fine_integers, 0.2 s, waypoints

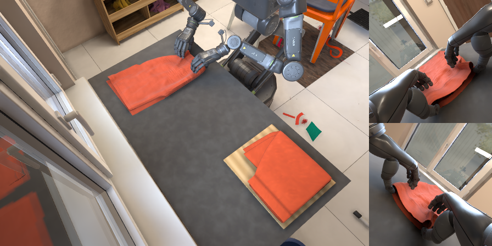R 433 -69 28, 38 20 -90, 85 30 43, 49, tips 15 15 124, 21 79 125, 4 80 125, -12 80 121, -27 82 109. L 444 56 29, 39 -20 -90, -85 30 -43, 49, tips 15 -15 125, 21 -79 126, 4 -79 125, -12 -80 122, -27 -82 109. Base. Camera 996 777 1009, -25 -44 -86, -79 61 -8
43307,-6884,2754,16462,23594,5767,4942,1511,1480,12353,2106,7885,12510,405,7958,12502,-1219,7965,12125,-2731,8156,10904,44381,5618,2885,-16429,23590,-5809,4905,1471,-1507,12477,2085,-7895,12581,389,-7928,12540,-1229,-7993,12185,-2707,-8228,10877,0,0,0

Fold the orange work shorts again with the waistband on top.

43486,-6993,2442,17318,24053,5315,5049,1590,1468,12456,2103,7905,12511,404,7996,12523,-1222,7947,12122,-2730,8161,10901,44552,5614,2578,-17281,24028,-5444,4907,1480,-1577,12491,2082,-7914,12582,391,-7904,12559,-1232,-7975,12183,-2705,-8233,10875,10,4,-2
